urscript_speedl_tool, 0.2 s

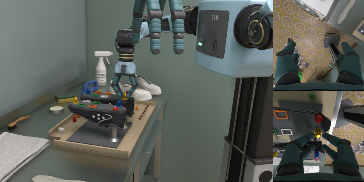R -38 332 1076, -2 100 -8, 99 0 -17, 19, tips 19 -18 131, 19 17 131, -19 17 131, -19 -17 131. L 33 51 485, 0 100 0, -23 0 97, 112, tips 19 66 131, 19 -66 131, -19 -66 131, -19 66 131. Base. Camera 1413, 1 28 96, 100 -3 0

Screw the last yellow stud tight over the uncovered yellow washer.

speedl(in_tool([0.006, 0.035, 0.001, -0.17, 0.00, -2.02]), a=5) # right
rq_move(210) # right
set_thumb([0.000, 0.000, 0.000]) # right
set_index([0.000, 0.006, 0.000]) # right
set_middle([0.000, 0.000, 0.000]) # right
set_ring([0.000, -0.005, 0.000]) # right
speedl(in_tool([0.000, 0.000, 0.000, 0.00, 0.00, 0.00]), a=5) # left
rq_move(0) # left
set_thumb([0.000, 0.000, 0.000]) # left
set_index([0.000, 0.000, 0.000]) # left
set_middle([0.000, 0.000, 0.000]) # left
set_ring([0.000, 0.000, 0.000]) # left
set_base([0.000, 0.000, 0.00])
